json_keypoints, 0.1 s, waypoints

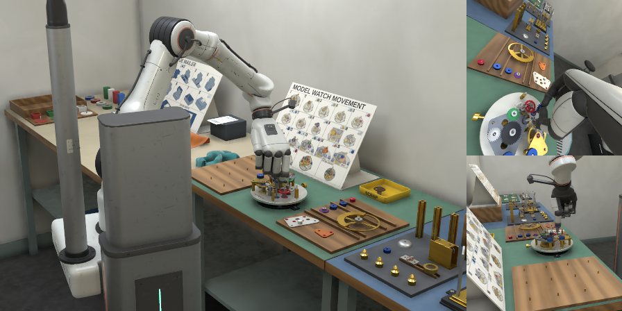R 180 -498 87, 5 -1 -100, -99 9 -5, 0, tips 25 52 155, 27 78 157, 9 64 89, -15 61 80, -31 60 72. Base. Camera -1591 372 872, 87 -36 -34, -38 -92 0
{"arm": {"points": [173.8, -497.3, 206.5, 190.1, -499.1, 87.2, 170.2, -497.3, 86.1], "thumb": [25.0, 52.4, 155.3], "index": [26.7, 77.6, 157.2], "middle": [9.4, 63.6, 88.6], "ring": [-14.7, 60.7, 79.6], "little": [-31.3, 59.8, 72.1]}, "base": [0.0, 0.0, 0.000]}

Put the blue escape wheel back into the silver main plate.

{"arm": {"points": [175.8, -497.2, 183.2, 191.7, -498.8, 63.8, 170.6, -496.8, 62.9], "thumb": [25.5, 63.9, 150.0], "index": [27.9, 68.9, 151.5], "middle": [9.4, 63.6, 88.5], "ring": [-14.3, 60.5, 79.1], "little": [-30.3, 58.9, 72.6]}, "base": [0.1, 0.0, 0.000]}
